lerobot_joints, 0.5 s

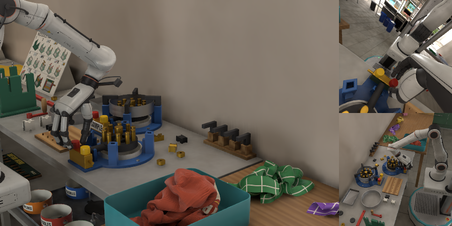R joints -1 16 111 -35 111 145, 406 -13 880, -2 0 -100, -100 0 2, 38, tips 21 36 176, 34 94 178, 9 96 177, -14 59 84, -32 58 74. Torso joints 437. Base. Camera -455 -1437 1513, 64 70 -31, 74 -68 -1
{"j1.pos": -0.8, "j2.pos": 16.0, "j3.pos": 111.4, "j4.pos": -35.2, "j5.pos": 110.8, "j6.pos": 144.8, "grip.pos": 28, "thumb_x.pos": 21.2, "thumb_y.pos": 36.3, "thumb_z.pos": 176.0, "index_x.pos": 34.1, "index_y.pos": 94.1, "index_z.pos": 177.7, "middle_x.pos": 8.7, "middle_y.pos": 96.3, "middle_z.pos": 177.0, "ring_x.pos": -14.0, "ring_y.pos": 58.9, "ring_z.pos": 84.0, "little_x.pos": -31.6, "little_y.pos": 58.1, "little_z.pos": 74.5, "t1.pos": 436.6, "forward.pos": 0.0, "left.pos": 0.0, "turn_left.pos": 0.0}

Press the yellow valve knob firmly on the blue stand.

{"j1.pos": 0.8, "j2.pos": 14.7, "j3.pos": 110.6, "j4.pos": -37.7, "j5.pos": 113.8, "j6.pos": 142.0, "grip.pos": 30, "thumb_x.pos": 21.3, "thumb_y.pos": 35.8, "thumb_z.pos": 176.4, "index_x.pos": 33.7, "index_y.pos": 96.1, "index_z.pos": 177.7, "middle_x.pos": 8.7, "middle_y.pos": 97.3, "middle_z.pos": 178.0, "ring_x.pos": -13.9, "ring_y.pos": 57.3, "ring_z.pos": 93.1, "little_x.pos": -30.2, "little_y.pos": 55.4, "little_z.pos": 83.5, "t1.pos": 436.5, "forward.pos": 0.0, "left.pos": 0.0, "turn_left.pos": 0.0}
